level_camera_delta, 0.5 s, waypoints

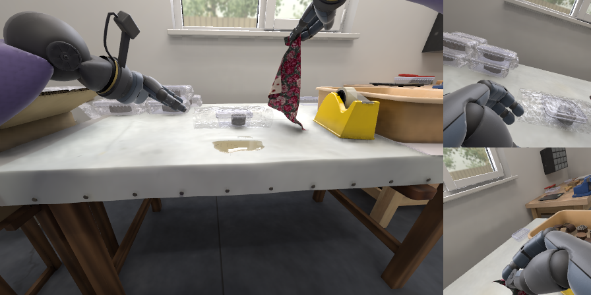R 201 -104 526, -44 52 73, 86 1 51, 0, tips 18 39 106, 26 42 108, 7 42 108. L -100 56 377, 76 58 31, 38 0 -92, 45, tips 17 -10 105, 26 -71 107, 7 -71 107. Head -5 23. Camera 909, 0 40 92, 100 0 0

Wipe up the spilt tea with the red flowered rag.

R478440448506488504500t504534480i500476483m500485491 L500500500500500500499t500500500i500500499m500500499 E500501
